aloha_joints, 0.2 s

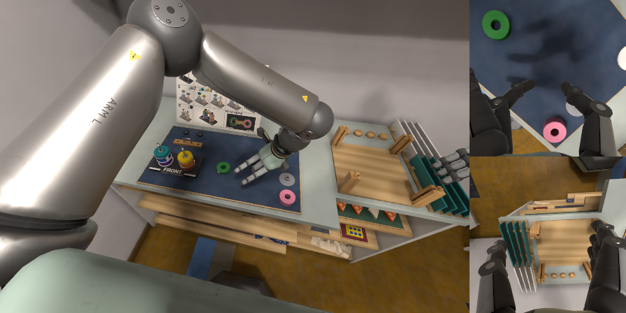R joints -20 129 12 96 -73 35 23, 473 -505 240, 0 0 -100, 0 100 0, 126, tips 0 -75 145, 23 74 147, 0 74 147, -23 74 147. L joints 114 -7 -120 94 -71 8 -43, 525 -12 82, 26 23 -94, 64 -76 0, 39, tips 0 29 145, 23 -103 129, 0 -28 147, -23 -99 132. Torso joints 673. Base. Head 12 50. Camera 130 12 595, 63 13 -77, 20 -98 0
[1.983, -0.127, -2.099, 1.639, -1.243, 0.139, -0.743, 0.31, 0.000, 0.029, 0.145, 0.023, -0.103, 0.129, 0.000, -0.028, 0.147, -0.023, -0.099, 0.132, -0.349, 2.258, 0.218, 1.682, -1.269, 0.608, 0.407, 1.00, 0.000, -0.075, 0.145, 0.023, 0.074, 0.147, 0.000, 0.074, 0.147, -0.023, 0.074, 0.147, 0.673, 0.000, 0.000, 0.000, 0.201, 0.873]

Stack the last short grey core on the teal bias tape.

[1.950, -0.253, -2.090, 1.485, -1.249, 0.172, -0.776, 0.32, 0.000, 0.030, 0.145, 0.023, -0.103, 0.129, 0.000, -0.028, 0.147, -0.023, -0.103, 0.129, -0.348, 2.258, 0.217, 1.682, -1.270, 0.609, 0.406, 1.00, 0.000, -0.075, 0.145, 0.023, 0.074, 0.147, 0.000, 0.074, 0.147, -0.023, 0.074, 0.147, 0.673, 0.000, 0.000, 0.000, 0.199, 0.873]
